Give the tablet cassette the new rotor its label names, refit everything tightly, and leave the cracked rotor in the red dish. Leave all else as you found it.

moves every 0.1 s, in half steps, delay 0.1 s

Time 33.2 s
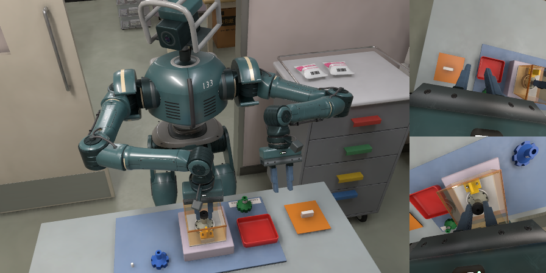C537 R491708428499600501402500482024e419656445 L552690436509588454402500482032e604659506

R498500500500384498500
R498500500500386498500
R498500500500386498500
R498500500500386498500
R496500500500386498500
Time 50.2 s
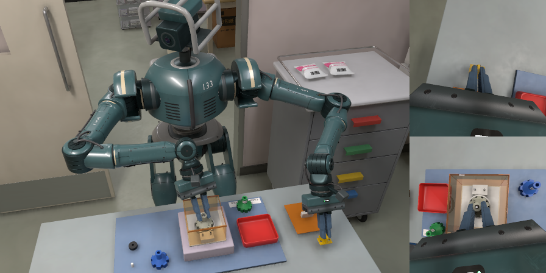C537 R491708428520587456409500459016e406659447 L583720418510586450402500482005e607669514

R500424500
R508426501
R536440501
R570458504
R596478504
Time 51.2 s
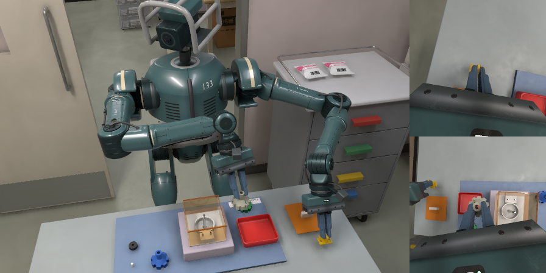C537 R522688430520588456409500459016e437647447 L583720418510586450402500482005e607669514

R544594500
R518602499
R502584498
R498556500
R498528500
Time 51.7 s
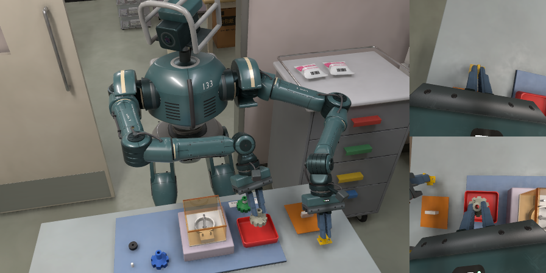C537 R532709430520587456409500459016e447658449 L583720418510586450402500482005e607669514

hold
hold
hold
R500510498
R498522498
R498536498
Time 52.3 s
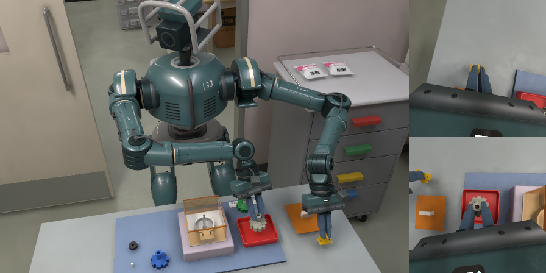C537 R532713430520587455409500459016e447660449 L583720418510586450402500482005e607669514

R500542500
R500536500
R500522500
R500510500
hold
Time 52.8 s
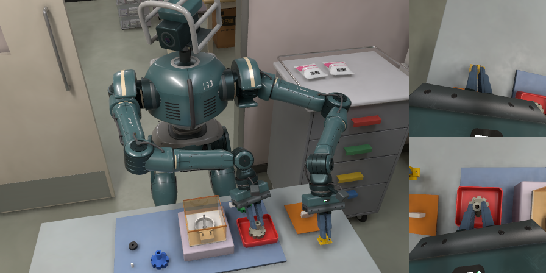C537 R532722430520587455409500459016e447664449 L583720418510586450402500482005e607669514

R500504500502500500500
hold
hold
R500502500500500500518
R500500500
hold
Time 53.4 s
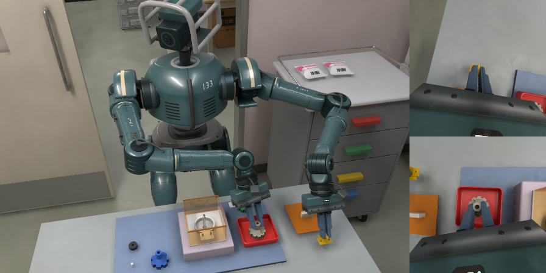C537 R532722430520587455409500459018e447665449 L583720418510586450402500482005e607669514

R500496500
R500484500
R500470504
R497452516
R489442535502500500514
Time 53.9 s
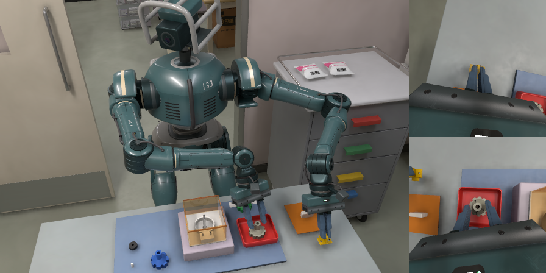C537 R532719430520587456409500459034e447663449 L583720418510586450402500482005e607669514

R483458563
R477488586
R476504596
R477508590
R482506569
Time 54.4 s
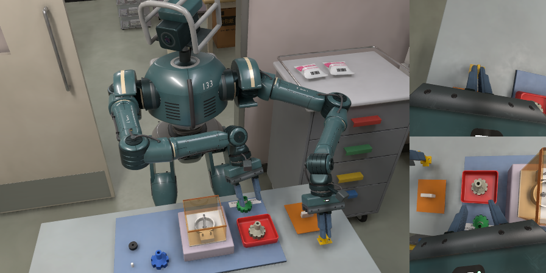C537 R527711447520587456409500459048e445659448 L583720418510586450402500482005e607669514

R488504545
R494502522
hold
hold
hold
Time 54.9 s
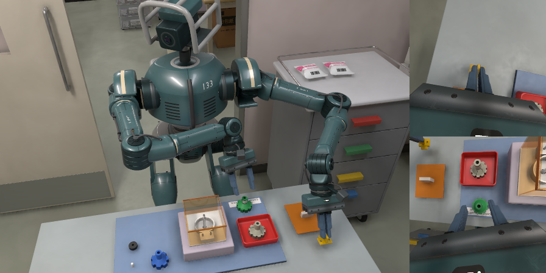C537 R525712457520588456409500459048e446660449 L583720418510586450402500482005e607669514

R500514502500500500485
R500528504
R500538504e504514502
R500540504e504512502
R500538502
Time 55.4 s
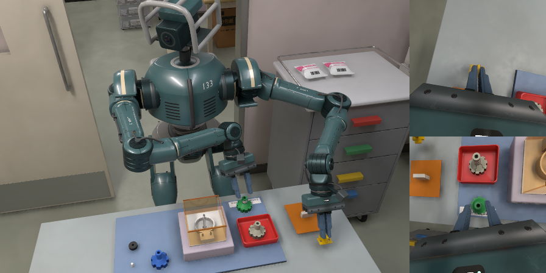C537 R524718458520588456409500459033e447662449 L583720418510586450402500482005e607669514

R500530502
R500516500
hold
hold
R500500500500500500467
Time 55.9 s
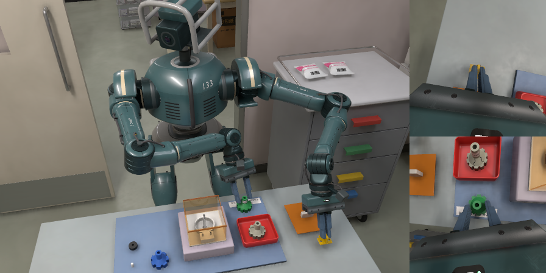C537 R524723458520588456409500459033e447665449 L583720418510586450402500482005e607669514

hold
hold
hold
hold
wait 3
R500484500
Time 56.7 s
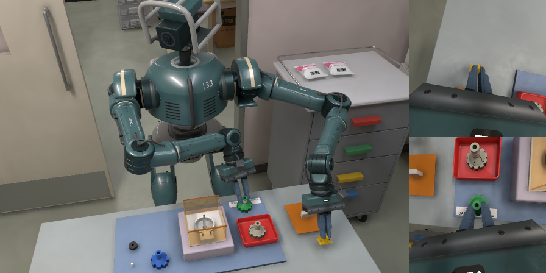C537 R524723458520588456409500459016e447665449 L583720418510586450402500482005e607669514

R500464500
R498432500
R498406500
R498390498
R493392491
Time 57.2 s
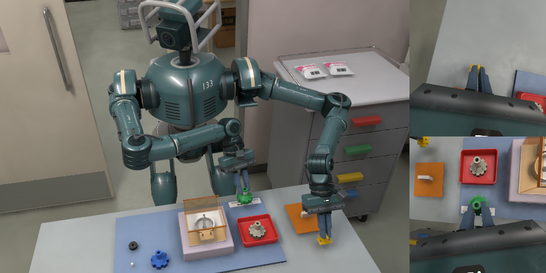C537 R524710458520588456409501459016e446658449 L583720418510586450402500482005e607669514

R472406474
R448428454
R429458438
R417484429
R414498425
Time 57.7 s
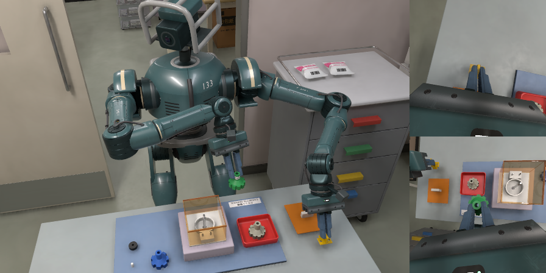C537 R515689450520588456409501459016e434648446 L583720418510586450402500482005e607669514

R414502425
R419510429
R429520438
R455530460
R479534482
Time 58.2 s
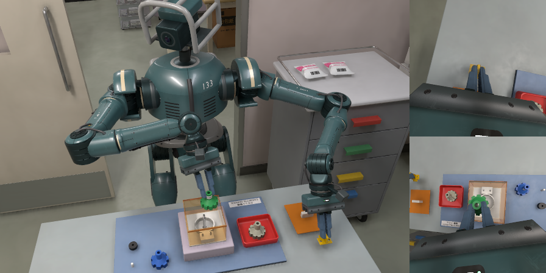C537 R494691431520588456409501459016e409652446 L583720418510586450402500482005e607669514

R496522498
R500508500
R500500500
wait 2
R500508500
R500516500
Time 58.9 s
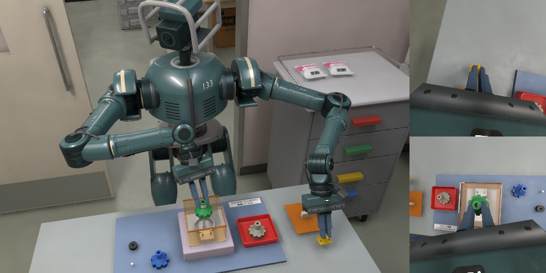C537 R491695429520588456409500459016e406655447 L583720418510586450402500482005e607669514

R500522500
R502520500
hold
R500504500
hold
